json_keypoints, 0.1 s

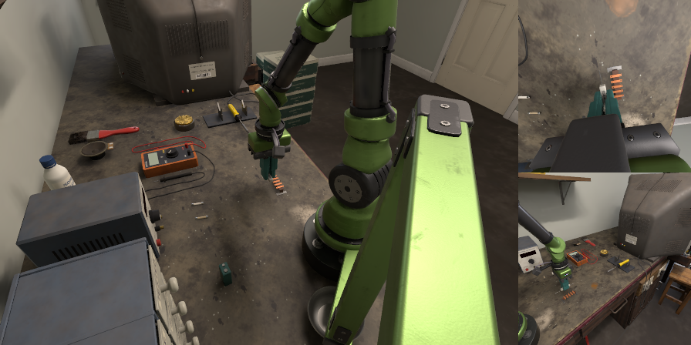R 224 -118 57, 1 0 -100, -70 -71 -1, 9. Camera 14 423 555, 30 -70 -65, -92 -40 0
{"arm": {"points": [223.1, -118.8, 176.5, 234.0, -108.2, 56.6, 213.7, -128.7, 56.5]}}

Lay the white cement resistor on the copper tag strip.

{"arm": {"points": [206.3, -135.7, 172.5, 213.6, -128.6, 52.5, 199.2, -143.1, 52.6]}}
